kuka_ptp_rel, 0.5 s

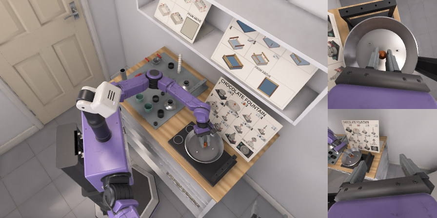R joints 140 66 47 65 131 82 -85, 608 -435 388, 55 65 -53, 77 -64 0, 94. L joints 78 28 102 90 68 82 -50, 535 -24 128, 5 -49 -87, -100 -9 0, 23. Torso joints 777. Base. Camera 200 -490 1325, 12 52 -85, 98 -22 0

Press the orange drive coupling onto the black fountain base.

L: PTP_REL {A1 -0.41, A2 0.53, A3 0.23, A4 0.82, A5 0.15, A6 -0.38, A7 0.33}
L: GRIP(0.0)
